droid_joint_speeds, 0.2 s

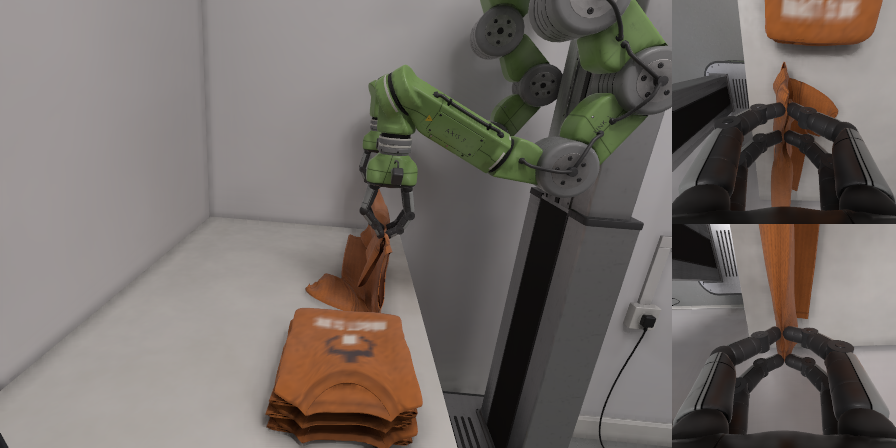R joints 6 -47 68 95 112 157 106, 342 -227 185, 0 0 -100, 100 0 0, 0, tips 18 -9 144, 18 7 143, -18 8 144, -18 -8 144. L joints -2 -48 67 97 112 157 -65, 336 186 183, 0 0 -100, 100 0 0, 0, tips 19 9 144, 18 -6 143, -18 -8 143, -18 8 143. Torso joints 786. Base. Camera 406 918 435, 3 -95 -32, -100 -6 7

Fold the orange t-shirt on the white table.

[0.00, -0.03, 0.00, -0.03, 0.16, -0.18, 0.16, 1.00, 0.000, 0.000, 0.000, 0.000, 0.000, 0.000, 0.000, 0.000, 0.000, 0.000, 0.000, 0.000, 0.00, -0.05, -0.02, 0.01, 0.16, -0.19, 0.17, 1.00, 0.000, 0.000, 0.000, 0.000, 0.000, 0.000, 0.000, 0.000, 0.000, 0.000, 0.000, 0.000, -0.003, 0.000, 0.000, 0.00]
